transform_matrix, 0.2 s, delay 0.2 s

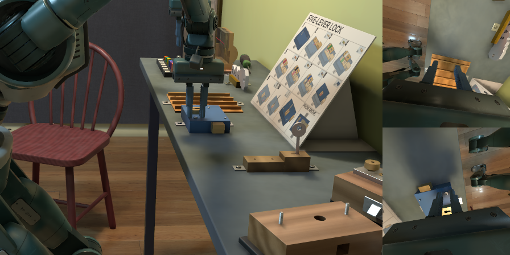R 411 -35 47, 0 0 -100, -100 2 0, 18. L 443 327 149, 0 1 -100, 100 0 0, 41. Base. Camera 153 -1429 438, 17 94 -29, 99 -16 5
right matrix: -0.018 -1.000 0.004 0.411 -1.000 0.018 0.001 -0.035 -0.001 -0.004 -1.000 0.047; gripper: 0.018
left matrix: -0.004 1.000 -0.001 0.443 1.000 0.004 0.006 0.327 0.006 0.000 -1.000 0.149; gripper: 0.041
base: 0.000 0.000 0.000

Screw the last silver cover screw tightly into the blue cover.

right matrix: 0.292 -0.956 0.003 0.410 -0.956 -0.292 0.002 -0.035 -0.001 -0.003 -1.000 0.047; gripper: 0.014
left matrix: -0.004 1.000 -0.001 0.443 1.000 0.004 0.006 0.327 0.006 -0.001 -1.000 0.148
